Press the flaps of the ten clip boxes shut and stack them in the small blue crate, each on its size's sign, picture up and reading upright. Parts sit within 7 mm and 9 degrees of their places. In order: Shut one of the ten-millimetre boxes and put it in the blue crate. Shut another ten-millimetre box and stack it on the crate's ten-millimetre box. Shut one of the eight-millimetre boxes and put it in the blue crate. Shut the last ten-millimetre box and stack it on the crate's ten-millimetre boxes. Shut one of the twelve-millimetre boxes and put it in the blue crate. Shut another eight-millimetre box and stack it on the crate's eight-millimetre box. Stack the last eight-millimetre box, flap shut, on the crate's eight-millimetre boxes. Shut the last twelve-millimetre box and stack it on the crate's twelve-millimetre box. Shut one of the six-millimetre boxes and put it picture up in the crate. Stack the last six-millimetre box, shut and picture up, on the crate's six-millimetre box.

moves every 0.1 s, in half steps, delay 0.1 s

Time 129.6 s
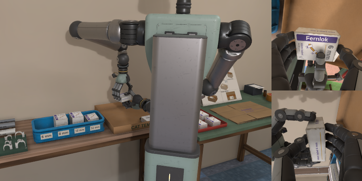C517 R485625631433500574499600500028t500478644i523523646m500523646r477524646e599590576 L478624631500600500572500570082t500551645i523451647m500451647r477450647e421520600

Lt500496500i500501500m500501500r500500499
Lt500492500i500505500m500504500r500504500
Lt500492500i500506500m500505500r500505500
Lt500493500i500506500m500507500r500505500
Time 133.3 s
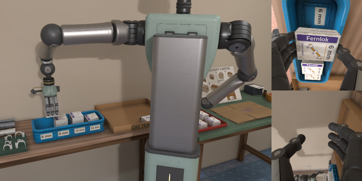C517 R553622660432499574500600501049t500466645i523533646m500533647r477533647e650571582 L380629577500600498457502590080t500550645i523452647m500452646r477451647e411521522

L470510476503498503500
L460528470501498504500
L461550471501498504500e499524507
Re499496504 L476572482e496536518
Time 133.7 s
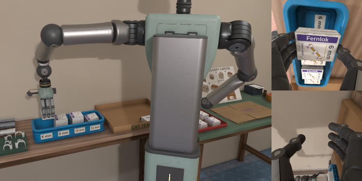C517 R553622659432499574500600501049t500466645i523533646m500533647r477533647e650571582 L375632572499600499456500590080t500550645i523452647m500452646r477451647e411522522

L493580493e495540528
L500578500e495540534
L501570499t500495500i500503500m500503500r500502500e498540528
L500548497t500498500i500501500m500501500r500501500
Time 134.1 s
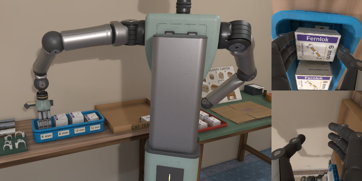C517 R553622660432499574500600501049t500466645i523533646m500533647r477533647e650570583 L371650570498600499456500590080t500550645i523452647m500452646r477451647e410530527

L501526496t500501500i500499500m500499500r500499500
L503510497
Lt500501500i500499500m500499500r500499500
Lt500501500i500499500m500499500r500498500
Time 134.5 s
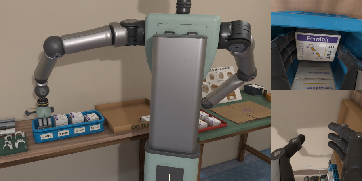C517 R553622659432499574500600501049t500466645i523533646m500533647r477533647e650571583 L372658570498600499456500590082t500551645i523451647m500451646r477450647e410534530

Lt500502500i500498500m500498500
hold
hold
L503474497
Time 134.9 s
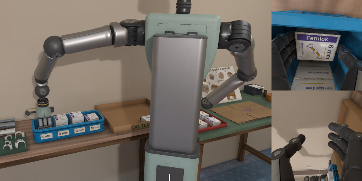C517 R553622660432499574500600501049t500466645i523533646m500533647r477533647e650571583 L372658570498600499456500590085t500552645i523449647m500449647r477449647e410534531

L503448497
L504418496
L508398497e505452463
L530398507500508500500e508454463
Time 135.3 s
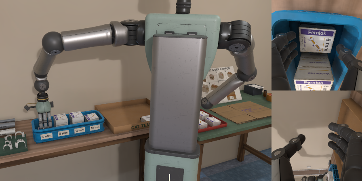C517 R553622660432499574500600501049t500466645i523533646m500533647r477533647e650571583 L371647570497600499456499590086t500553645i523449647m500449647r477449647e410528526

L557412516499520499500t500501499i500499500m500499500r500499500e511462466
L590450528499536499500t500505499i500495500m500495500r500495500
L612484539499550499500t500508500i500492500m500492500r500492500
L624498544499560499500t500510500i500490500m500490500r500490500e493492519
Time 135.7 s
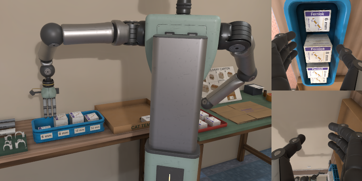C517 R553622659432499574499600501049t500466645i523533646m500533647r477533647e651571583 L383630574497600499469500595088t500553645i523448647m500448647r477448647e412520519

L624502542496566499500m500493500r500493500e488500533
L625502540496574499500e484502546
L622502540497578500500e483502558
L621500539497580500500e479502574
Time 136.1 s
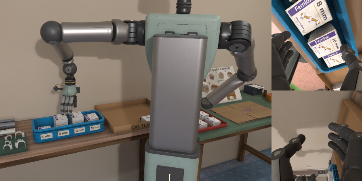C517 R553622660432499574500600501049t500466645i523533646m500533647r477533647e650571583 L409630585497600498520503598106t500562645i523439647m500439647r477438647e410518526

L622500540497584500500e480504592
L620500540499586501500e488508608
L624500542497590503500e494514630
L624500539497588503500
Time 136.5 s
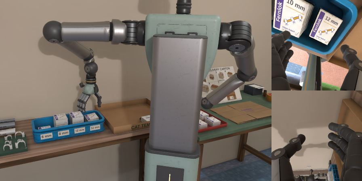C517 R553622659432499574500600501049t500466645i523533646m500533647r477533647e651571583 L435630595495600498575505566107t500563645i523438647m500438647r477438647e406519545

L621498542500588503500
L621502536500588503500
L621500539500586503500
L619500537500582503500e578518656
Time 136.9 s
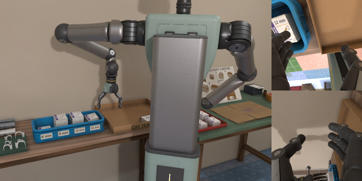C517 R553622660432499574500600501049t500466645i523533646m500533647r477533647e650571583 L462631606492600501600508503107t500563645i523438647m500438647r477438647e410524579

L622500540501580504500
L618500539503574503500
L619502537501568501500
L621502539501562501500
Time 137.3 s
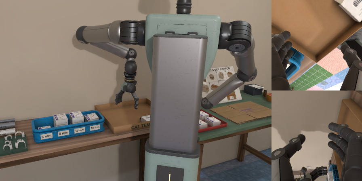C517 R553622660432499574500600501049t500466645i523533646m500533647r477533647e650571583 L488632616491599507583511445107t500563645i523438647m500438647r477438647e430528611

L614506538503554503500e613510579
L600530532503542500500e599518556
L574554524501526499500
L540558511501514499500
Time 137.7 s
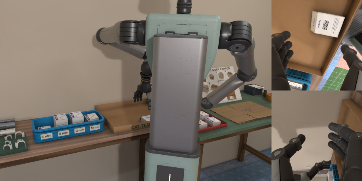C517 R553622660432499574499600501049t500466645i523533646m500533647r477533647e650571583 L512635625493599511554513417107t500563645i523438647m500438647r477438647e454531628

L510546501
L497524497
L497506497
hold
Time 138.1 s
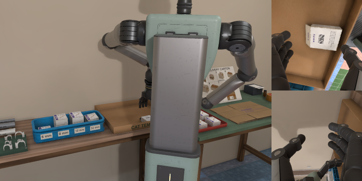C517 R553622660432499574500600501049t500466645i523533646m500533647r477533647e650571583 L517645627494599512549513414107t500563645i523438647m500438647r477438647e460537630

hold
hold
hold
hold
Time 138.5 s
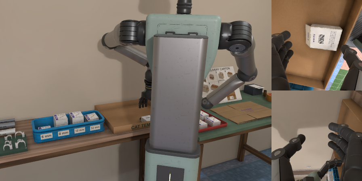C517 R553622660432499574500600501049t500466645i523533646m500533647r477533647e650571583 L517645627494599512549513414107t500563645i523438647m500438647r477438647e459538630

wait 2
L503510503500498503500t500501500
L507520507
L506526506
L503526503
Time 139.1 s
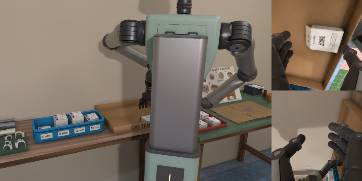C517 R553622659432499574500600501049t500466645i523533646m500533647r477533647e650571583 L518648628493599512549514414108t500564645i523438647m500438647r477438647e461539630

L501522499
L501514499
L501506499
L499502501
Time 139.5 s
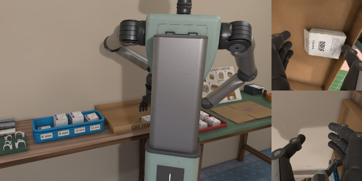C517 R553622660432499574500600501049t500466645i523533646m500533647r477533647e650571583 L518653629493599512549514414108t500564645i523438647m500438647r477438647e463542630

L494500509
L489500517
L486500523t500499500
L486498523t500498500
